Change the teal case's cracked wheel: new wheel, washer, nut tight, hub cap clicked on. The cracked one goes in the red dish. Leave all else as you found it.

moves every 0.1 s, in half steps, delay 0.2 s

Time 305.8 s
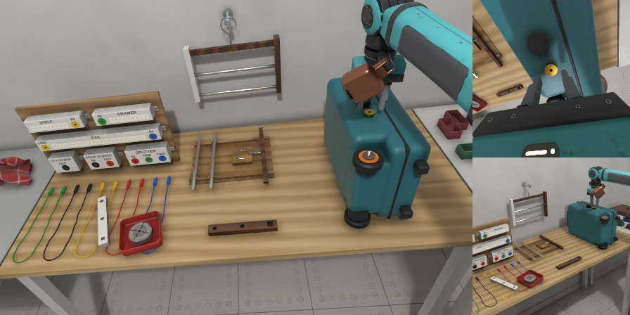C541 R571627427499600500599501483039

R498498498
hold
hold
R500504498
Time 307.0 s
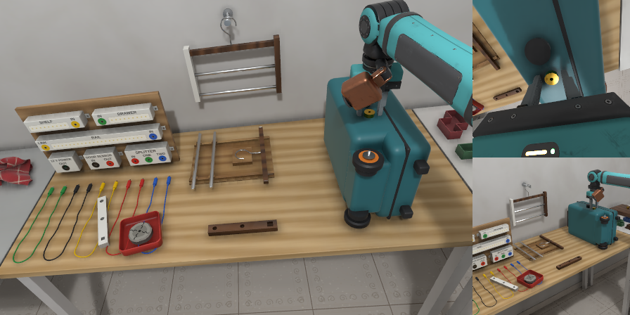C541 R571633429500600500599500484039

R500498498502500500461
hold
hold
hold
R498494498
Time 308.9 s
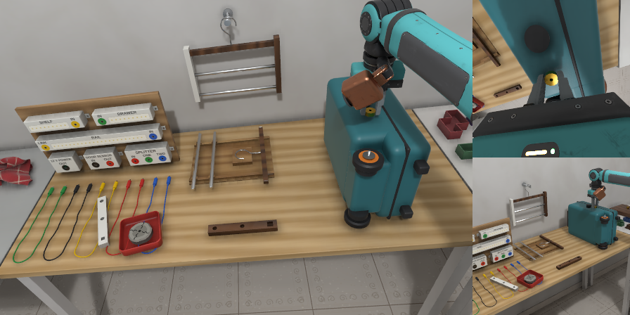C541 R569630423500600501599500484024

R468498383
R470498395498500502500
R476502416
R483504438
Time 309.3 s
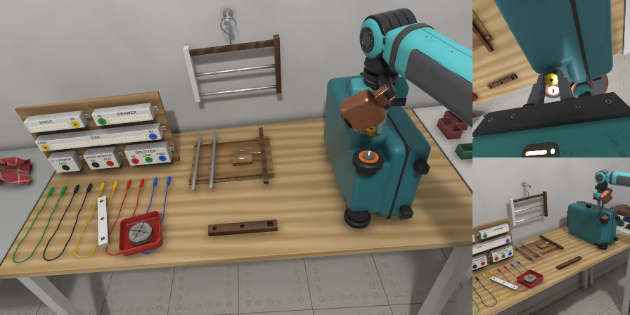C541 R564630404501600501599500484024

R491506462
R496506480
R498508492
R500508498
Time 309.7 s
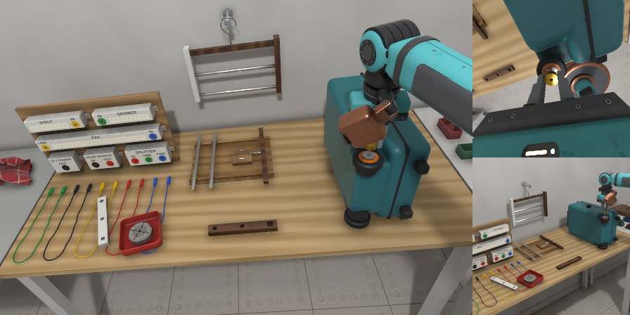C541 R561631394500600500599500484024

R500510498
R502512498
R500514498
R500514498
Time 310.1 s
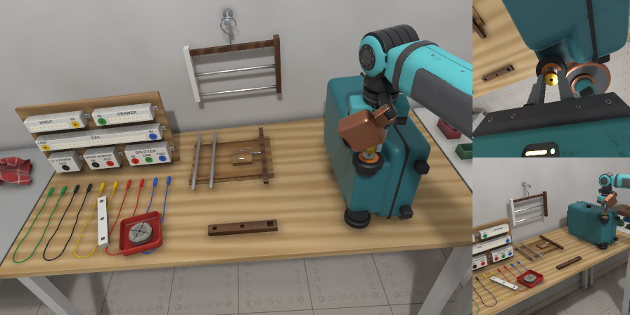C541 R561633394500600500599500484024

R500510498
hold
hold
R502500498500544500500
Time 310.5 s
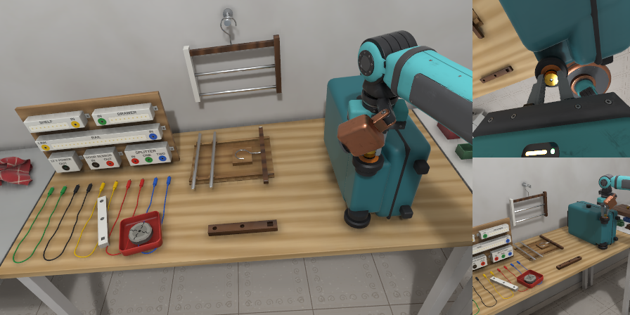C541 R561635394500600500599500484024

R502500498500590500500
R500500498500622500500
R500500498500628500500
R500500498500630500500
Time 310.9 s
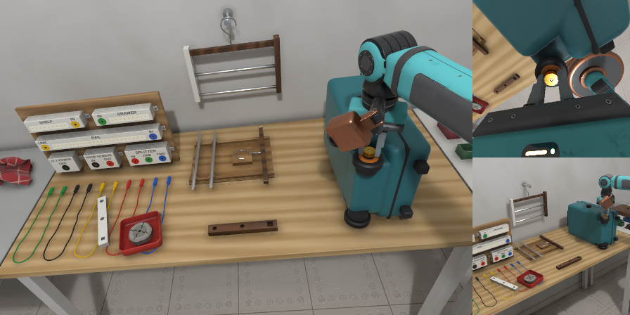C541 R561635394500600500589500454024

R500500498500630500500
R500500498500630500500
R500500500500630498500
R500500500500632498500
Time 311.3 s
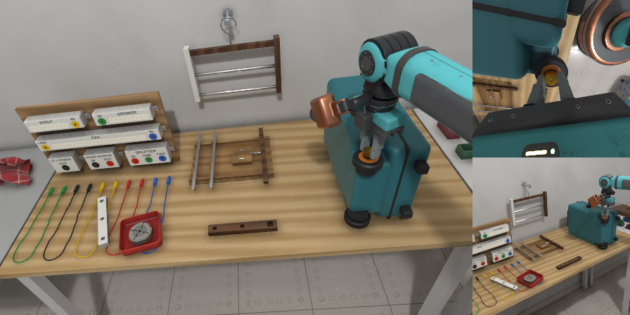C541 R561635394500600500529500404024

R500500500500632500500
R500500500500630500500
R500500500500630500500
R500500500500630500500
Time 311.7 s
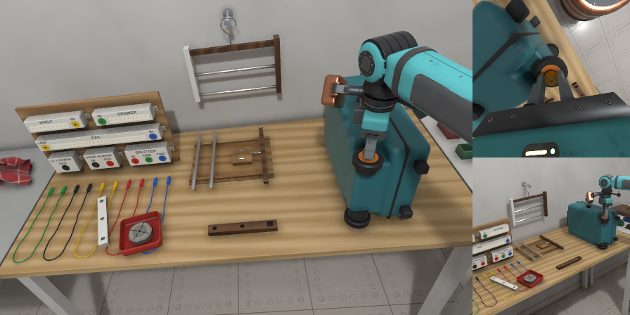C541 R561635393500600500452500412024

R500500500500630500500
R500500500500630500500
R500500500500632500500
R500500500500632500500
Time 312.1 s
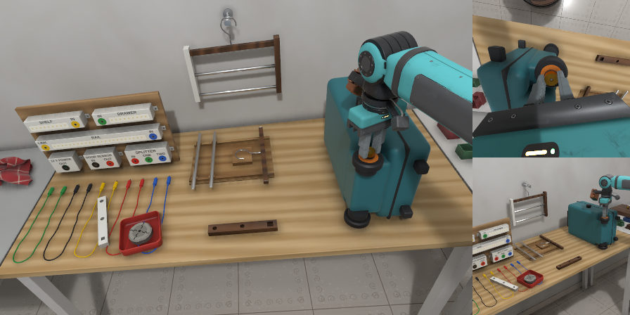C541 R561635393500600500404500473024

R502500500500630500500
R502500500500630500500
R502500500500630500500
R502500500500630500500
